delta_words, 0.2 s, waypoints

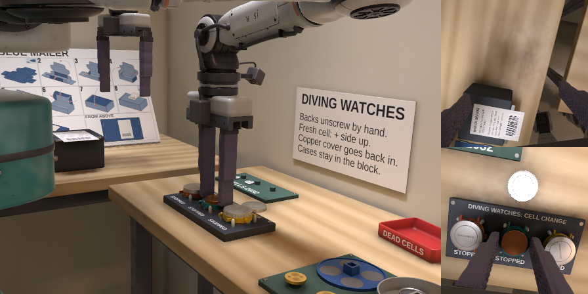R 0 237 761, 1 100 0, 55 0 -84, 46. L -218 97 1093, 0 100 0, 78 0 -62, 128. Base. Camera 277, 1 20 98, 100 -3 0

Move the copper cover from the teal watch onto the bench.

R right 0 tipaway 0 close 5 B500500500
